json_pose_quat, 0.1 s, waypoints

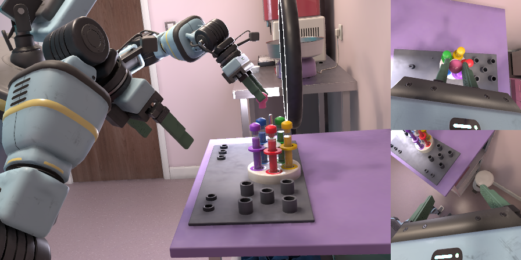R 428 -153 278, 39 47 -79, 77 -64 0, 110. L 565 347 231, 59 -8 -81, -13 -99 1, 30. Camera 641 -867 482, -21 94 -26, 98 19 -11
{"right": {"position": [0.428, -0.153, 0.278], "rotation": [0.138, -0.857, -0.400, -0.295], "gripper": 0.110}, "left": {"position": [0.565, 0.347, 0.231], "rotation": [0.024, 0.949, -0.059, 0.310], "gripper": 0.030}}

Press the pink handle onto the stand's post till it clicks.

{"right": {"position": [0.429, -0.153, 0.278]}, "left": {"position": [0.585, 0.332, 0.218], "rotation": [0.026, 0.948, -0.063, 0.310], "gripper": 0.021}}
